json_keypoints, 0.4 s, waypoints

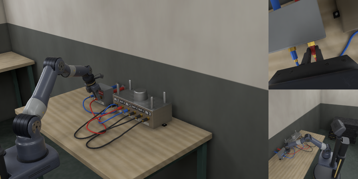R 694 192 65, 32 -4 -95, -11 -99 0, 17. Base. Camera -657 -1455 938, 67 65 -36, 67 -74 -6
{"arm": {"points": [656.6, 196.7, 178.5, 696.6, 210.4, 64.7, 692.3, 173.5, 64.8]}, "base": [0.0, 0.0, 0.000]}

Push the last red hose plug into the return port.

{"arm": {"points": [656.3, 197.6, 179.7, 697.0, 220.7, 65.7, 690.4, 164.9, 65.9]}, "base": [0.1, 0.0, 0.000]}
